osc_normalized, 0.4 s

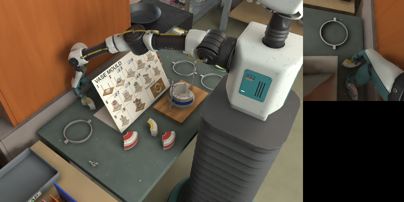R 111 -751 101, -31 39 -87, 73 -49 -48, 46, tips 15 17 124, 24 78 126, 6 78 125, -10 40 66, -21 39 60. Base. Camera 837 87 1148, -58 -37 -72, -54 84 0

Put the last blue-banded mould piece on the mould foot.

[-0.128, 0.008, -0.046, 0.009, 0.020, -0.043, 0.04, 0.000, 0.000, 0.000, 0.000, 0.000, 0.000, 0.000, 0.000, 0.000, 0.000, 0.000, 0.000, 0.000, 0.000, 0.000, 0.000, 0.000, 0.000]
